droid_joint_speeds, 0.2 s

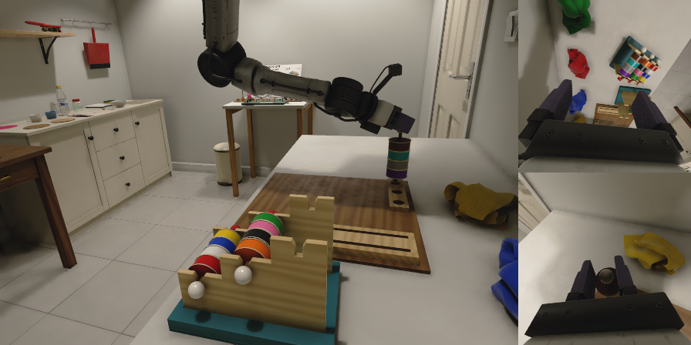R joints -33 25 -75 109 37 -40 104, -187 85 178, -46 78 -43, 86 50 0, 32. L joints 56 15 -41 79 45 -115 39, 606 135 402, 0 0 -100, 0 -100 0, 94. Torso joints 586. Base. Camera 654 6 356, -88 -31 -35, -32 95 -6

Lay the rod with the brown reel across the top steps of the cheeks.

[0.00, 0.00, 0.00, 0.00, 0.00, 0.00, 0.00, 1.00, 0.00, 0.00, 0.00, 0.00, 0.00, 0.00, 0.00, 0.00, 0.000, 0.000, 0.000, 0.00]
